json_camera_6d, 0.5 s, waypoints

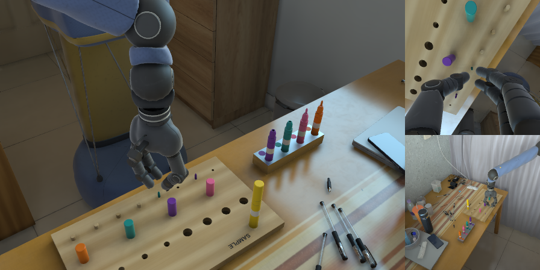R -94 97 852, -2 74 67, -87 -35 36, 11, tips 0 -18 177, 15 16 178, -15 16 178. Base. Camera 686, 0 -77 -64
{"arm": {"position": [-0.094, 0.097, 0.852], "rotation": [-0.499, 0.574, -0.649, -0.866, -0.351, 0.356], "gripper": 0.011, "thumb": [0.000, -0.018, 0.177], "index": [0.015, 0.016, 0.178], "middle": [-0.015, 0.016, 0.178]}, "base": [0.000, 0.000, 0.000]}

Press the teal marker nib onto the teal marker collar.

{"arm": {"position": [-0.094, 0.101, 0.855], "rotation": [-0.500, 0.572, -0.650, -0.866, -0.351, 0.357], "gripper": 0.012, "thumb": [0.000, -0.017, 0.176], "index": [0.015, 0.016, 0.177], "middle": [-0.015, 0.016, 0.178]}, "base": [0.000, 0.000, 0.000]}
